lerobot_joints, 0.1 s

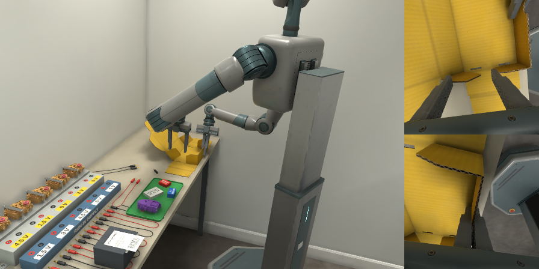R joints 18 0 -17 79 30 -100 83, 508 -36 23, -20 37 -91, -88 -47 0, 3. L joints 45 30 -73 96 50 -81 -2, 554 128 85, 6 -7 -100, -89 -45 -2, 79. Torso joints 935. Base. Camera -668 1284 860, 62 -69 -38, -72 -69 7
{"right_j1.pos": 18.2, "right_j2.pos": 0.0, "right_j3.pos": -17.3, "right_j4.pos": 79.0, "right_j5.pos": 30.4, "right_j6.pos": -100.3, "right_j7.pos": 82.6, "right_grip.pos": 2, "left_j1.pos": 45.1, "left_j2.pos": 29.9, "left_j3.pos": -72.5, "left_j4.pos": 95.7, "left_j5.pos": 50.3, "left_j6.pos": -81.3, "left_j7.pos": -2.0, "left_grip.pos": 61, "t1.pos": 934.8, "forward.pos": 0.0, "left.pos": 0.0, "turn_left.pos": 0.0}

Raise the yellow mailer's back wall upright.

{"right_j1.pos": 18.0, "right_j2.pos": -0.2, "right_j3.pos": -17.2, "right_j4.pos": 78.2, "right_j5.pos": 30.0, "right_j6.pos": -99.1, "right_j7.pos": 82.9, "right_grip.pos": 0, "left_j1.pos": 44.7, "left_j2.pos": 27.3, "left_j3.pos": -74.4, "left_j4.pos": 97.0, "left_j5.pos": 49.7, "left_j6.pos": -86.1, "left_j7.pos": 2.0, "left_grip.pos": 61, "t1.pos": 933.9, "forward.pos": -0.1, "left.pos": 0.0, "turn_left.pos": 0.0}
